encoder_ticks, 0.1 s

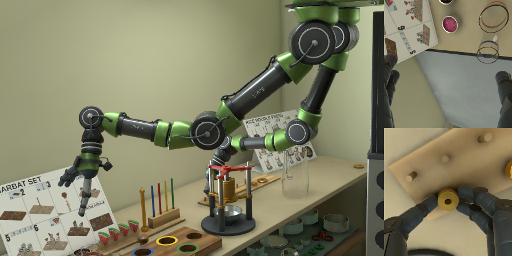R joints 9 16 65 37 -65 108, 589 -244 28, -1 -2 -100, -62 -78 3, 24, tips 0 -22 146, 12 22 147, -12 18 147. L joints 20 45 58 -27 -101 -46, 728 506 275, 47 14 -87, -80 49 -35, 126, tips 0 75 145, 12 -74 147, -12 -74 147. Torso joints 752. Base. Camera -213 1584 744, 44 -88 -20, -90 -43 -5
2152,2228,2792,2466,1310,3278,24,0,-22,146,12,22,147,-12,18,147,2277,2562,2706,1737,894,1520,126,0,75,145,12,-74,147,-12,-74,147,752,0,0,2048

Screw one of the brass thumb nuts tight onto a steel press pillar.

2151,2228,2788,2462,1311,3279,6,0,-13,142,12,15,145,-12,10,144,2276,2562,2707,1737,894,1520,126,0,75,145,12,-74,147,-12,-74,147,752,0,0,2048
